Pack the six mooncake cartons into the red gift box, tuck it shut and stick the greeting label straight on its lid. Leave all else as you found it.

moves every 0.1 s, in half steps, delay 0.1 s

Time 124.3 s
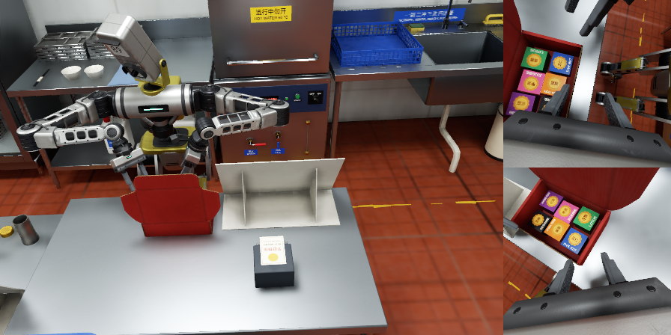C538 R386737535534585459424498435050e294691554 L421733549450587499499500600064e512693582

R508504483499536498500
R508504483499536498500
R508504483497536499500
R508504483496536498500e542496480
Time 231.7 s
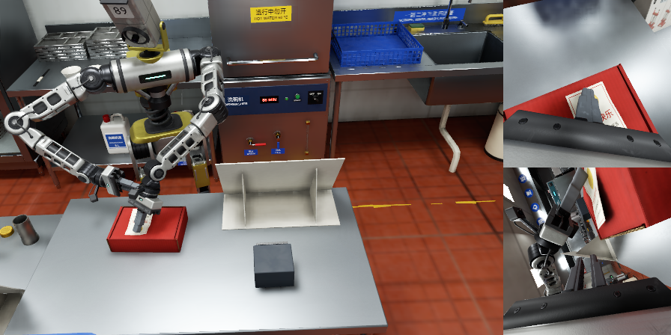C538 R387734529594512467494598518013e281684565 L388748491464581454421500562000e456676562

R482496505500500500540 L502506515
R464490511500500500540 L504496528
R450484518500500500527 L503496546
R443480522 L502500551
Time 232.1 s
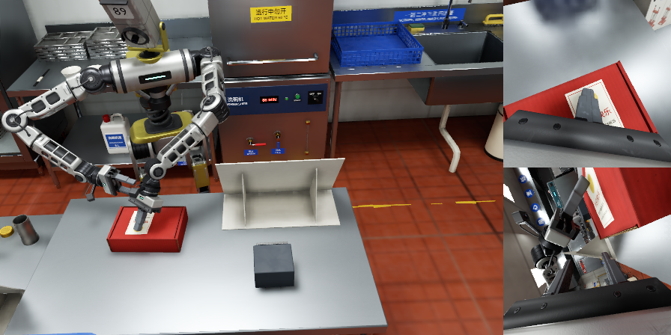C538 R382733530594512467494598518053e279680567 L388748493464582454421500561000e458674562

R446484520 L503510534
R458488515 L501512513
R477494508 L500502512
L502494525
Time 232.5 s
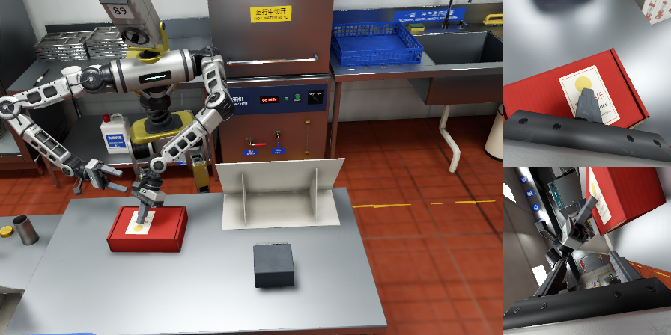C538 R371729534594512467494598518080e274670572 L389748501464581454421500561000e462672562

L502492544
L503496553
L502510537
L500520514
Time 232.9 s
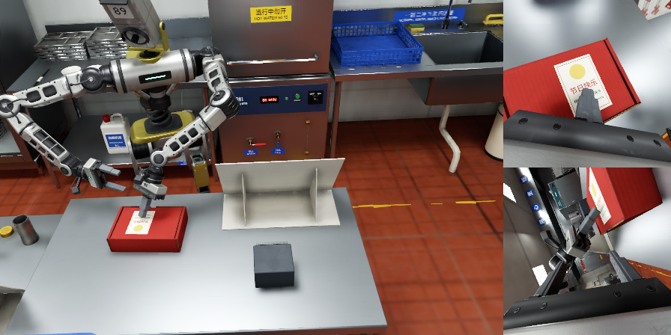C538 R370729534594512467494598518080e274670573 L389747509465582455421500561000e467670563

hold
L499510503
hold
hold
L499490503502500499540
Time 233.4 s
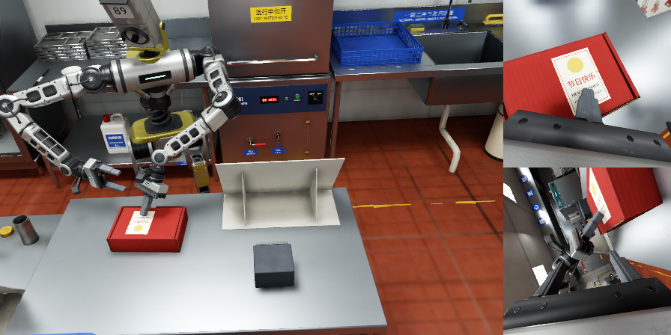C538 R370729534594512467494598518080e274670573 L389749511465581454421500561000e467672564

L500468504502500499540e506470498
L507442507500500500540e513452499
L515432519500500500540
L519426526500500500540
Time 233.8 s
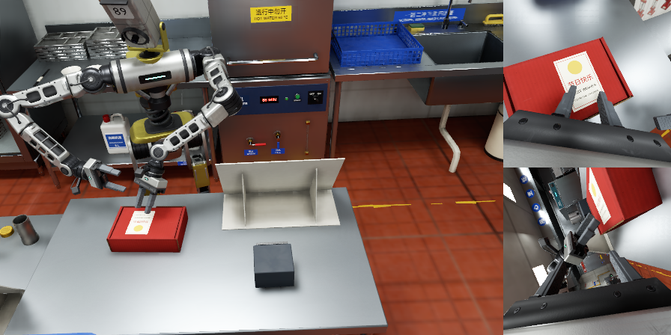C538 R370729534594512467494598518080e274670573 L390742512465582454421500561040e469666564

L522428526
L517442523
L512456516
L508474509e509474506
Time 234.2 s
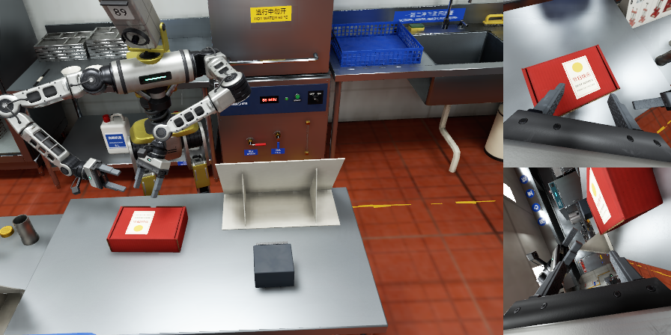C538 R370729534594512467494598518080e274670573 L395725518465582454421500561080e478655567

L503488505
hold
hold
hold
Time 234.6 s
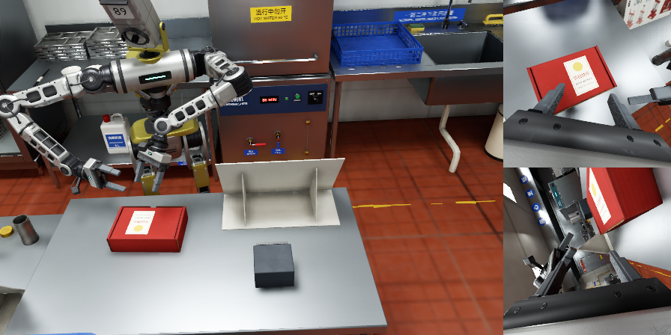C538 R370729534594512467494598518080e274670573 L395723519465582454421500561080e478653567

hold
L490520478500500500460
L480544454500500500460
L471560440502502499460
L471566436500500500460
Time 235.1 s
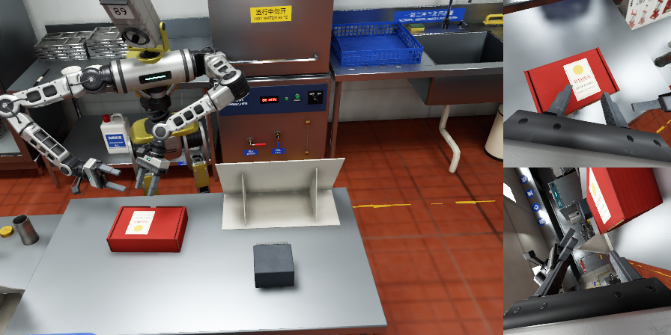C538 R370729534594512467494598518080e274670573 L393728514465582454421500561040e474656565

L474568445
L481566460
L490556478
L497546492e484524501
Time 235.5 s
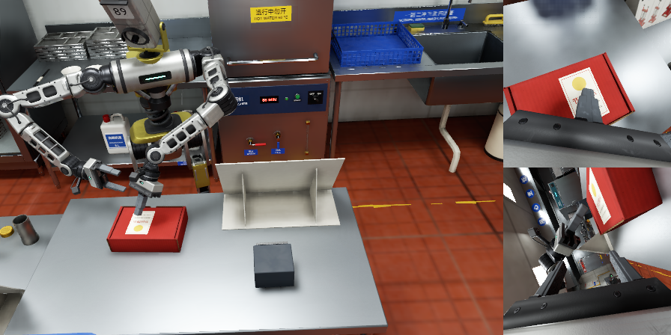C538 R370729534594512467494598518080e274670573 L388742502465582455421500561000e463668562

L500534500
L500524500500500500500
L500518500
hold
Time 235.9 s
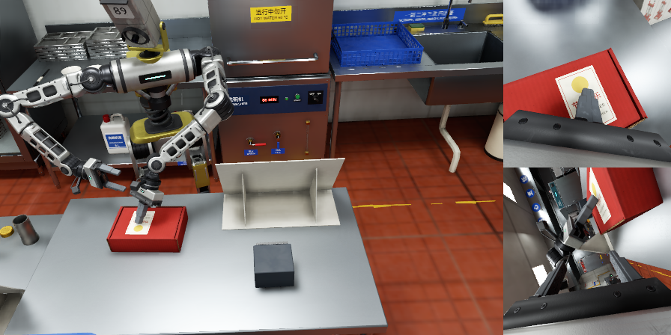C538 R370729535594512467494598518080e274670573 L387748501465581454421500561000e461672562

hold
hold
L502504506
L501492516
L501490535
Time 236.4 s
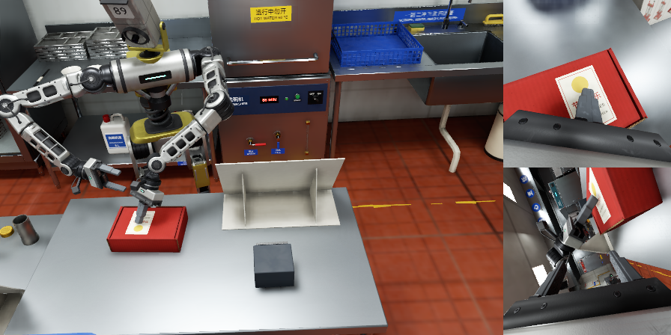C538 R370729534594512467494598518080e274670573 L387748501465581454421500561000e461672562

L503492546
L501504539
L502514525
L501520513
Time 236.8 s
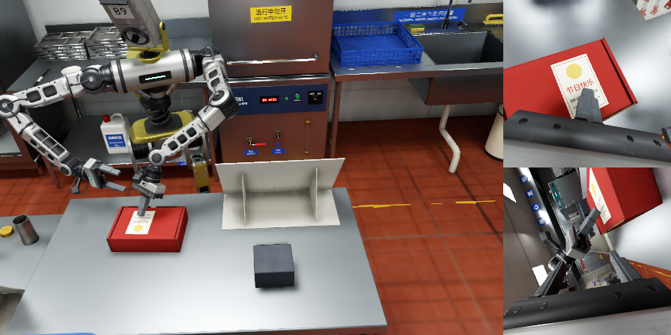C538 R370729534594512467494598518080e274670573 L388748510465582454421500561000e466671563

L502518503
L501518502
hold
hold
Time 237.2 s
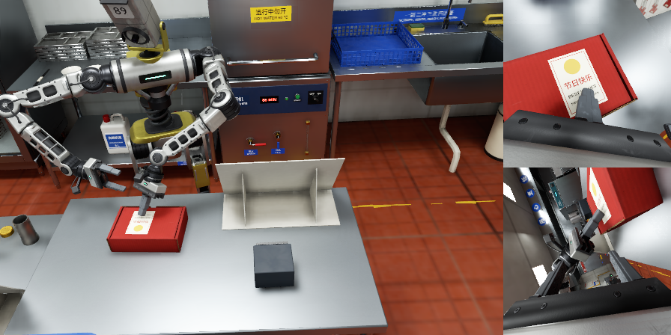C538 R370729535594512467494598518080e274670573 L388749511464581454421500561000e466672563

L501496502503500498540
L502474503503500498540e503474498
L507444507500500500540e513454499
L514428517500500500540
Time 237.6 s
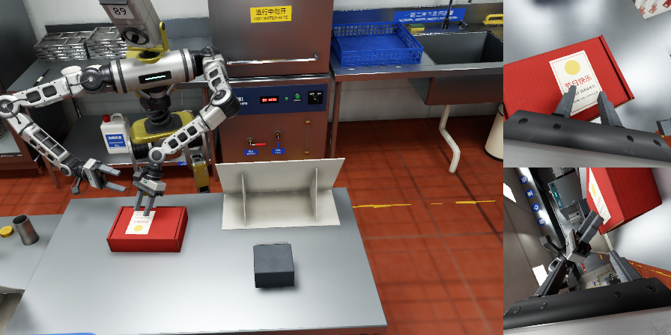C538 R370729534594512467494598518080e274670573 L388745511465582455421500561051e467670563

L518424524
L522426526
L521438525
L515452519e522460512
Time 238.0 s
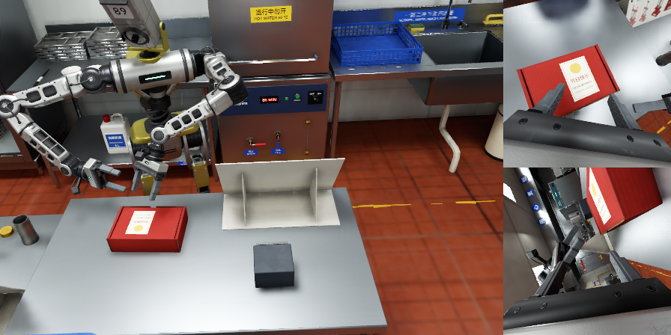C538 R370729534594512467494598518080e274670573 L393728517465582454421500561080e474658565

L506472510
L502488503
hold
hold
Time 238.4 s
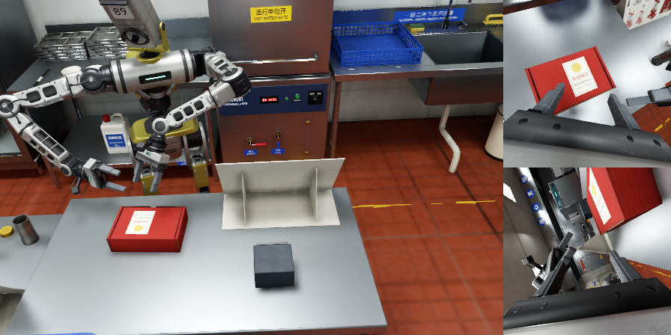C538 R370729534594512467494598518080e274670573 L394723519465582455421500561080e477653567

hold
hold
hold
hold
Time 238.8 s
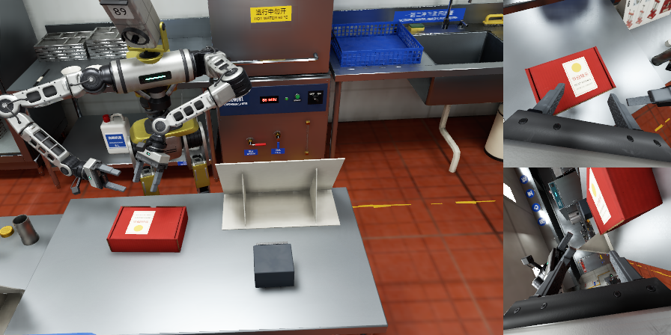C538 R370729534594512467494598518080e274670573 L394723519465582455421500561080e477653567

hold
hold
hold
hold
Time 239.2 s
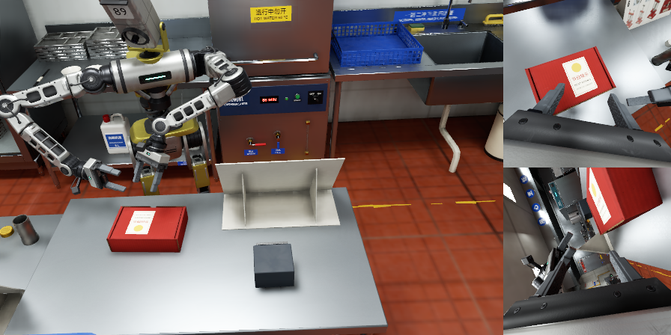C538 R370729534594512467494598518080e274670573 L394723519465582455421500561080e477653567

done
